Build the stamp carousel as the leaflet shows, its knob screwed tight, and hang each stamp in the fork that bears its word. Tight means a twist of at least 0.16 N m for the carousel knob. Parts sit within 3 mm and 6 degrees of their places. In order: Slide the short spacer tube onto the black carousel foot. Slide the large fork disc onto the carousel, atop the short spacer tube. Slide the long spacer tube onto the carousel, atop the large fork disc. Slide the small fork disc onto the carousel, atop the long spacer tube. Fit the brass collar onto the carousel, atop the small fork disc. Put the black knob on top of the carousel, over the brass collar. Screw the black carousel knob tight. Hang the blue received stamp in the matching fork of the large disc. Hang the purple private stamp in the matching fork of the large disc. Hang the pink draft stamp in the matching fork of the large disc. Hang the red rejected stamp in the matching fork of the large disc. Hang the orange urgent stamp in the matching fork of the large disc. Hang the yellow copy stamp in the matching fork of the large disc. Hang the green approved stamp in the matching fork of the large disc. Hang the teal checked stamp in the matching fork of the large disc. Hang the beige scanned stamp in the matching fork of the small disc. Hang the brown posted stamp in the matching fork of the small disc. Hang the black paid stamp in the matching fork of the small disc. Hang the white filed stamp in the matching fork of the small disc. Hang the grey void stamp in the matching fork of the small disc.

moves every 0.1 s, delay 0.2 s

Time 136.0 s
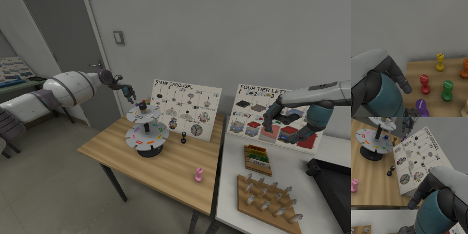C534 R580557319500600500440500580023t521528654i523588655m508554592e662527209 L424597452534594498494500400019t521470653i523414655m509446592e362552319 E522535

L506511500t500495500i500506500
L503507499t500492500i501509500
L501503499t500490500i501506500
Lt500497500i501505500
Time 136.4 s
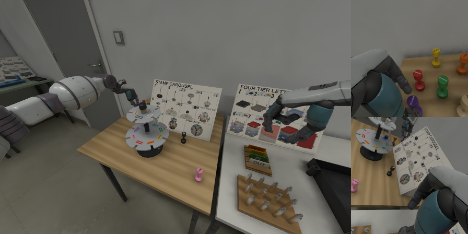C534 R580557319500600500440500580023t521528654i523588655m508554592e662527209 L427604451534594498494500400017t521468653i523417655m509446592e363555319 E522535

Lt501498499i501505499
Lt501489496i502515495m500500497
Lt503478493i504523492m500501496
Lt503474491i504525490m500500496
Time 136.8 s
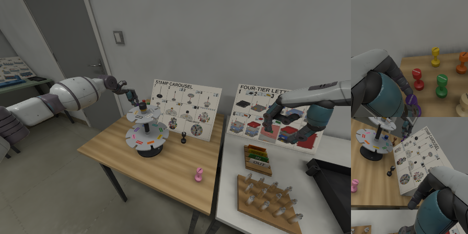C534 R580557319500600500440500580023t521528654i523588655m508554592e662527209 L427604451534594498494500400009t521463653i524422655m509446592e363555319 E522535

L500499500m500500496
L500495499m500500496
L501489497m500500496
L501480492m500500496
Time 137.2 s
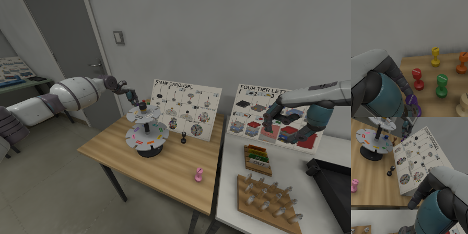C534 R580557319500600500440500580023t521528654i523588655m508554592e662527209 L427604451534594498494500400006t521462652i524425654m509446587e363555319 E522535

L501472485e488487490
L501467475m500500496e482483484
L503465467
L503469461
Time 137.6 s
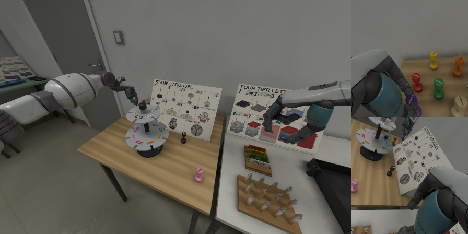C534 R580557319500600500440500580023t521528654i523588655m508554592e661527209 L428596447534594498494500400006t521462652i524425654m509446583e360552317 E522535

L504475458m500498498
L504482454
L505489452
L505495450
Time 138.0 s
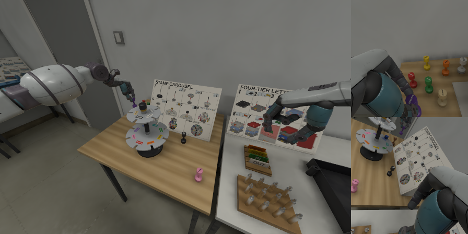C534 R580557319500600500440500580023t521528654i523588655m508554592e662527209 L429583432534594499495501400006t521462652i524425654m509445579e350545307 E522535

L505499450
L504502450
L504505450
L505509451
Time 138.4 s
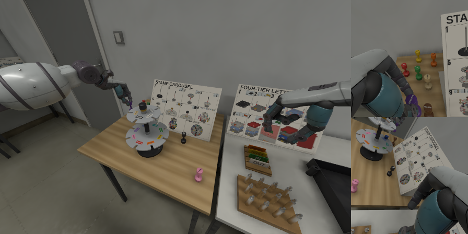C534 R580557319500600500440500580023t521528654i523588655m508554592e662527209 L431580410534594499495501400007t521462652i524425654m509444578e341539292 E522535

L505513452e486486468
L506515456e489490472
L508515461
L510513470
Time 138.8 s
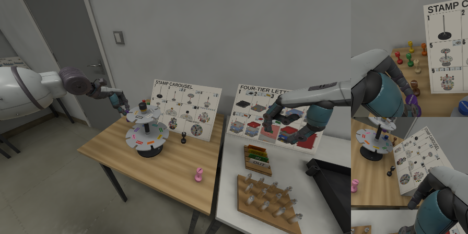C534 R580557319500600500440500580023t521528654i523588655m508554592e662527209 L433584389534594499494501400007t521462652i524425654m509444578e334532278 E522535

L511510479
L509505488499500500500
L506502494
hold
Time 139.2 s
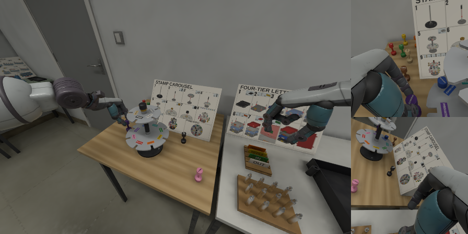C534 R580557319500600500440500580023t521528654i523588655m508554592e662527209 L437589375534594499494501400007t521462652i524425654m509444578e331529271 E522535

L501500500
hold
hold
L503501498
L507502496
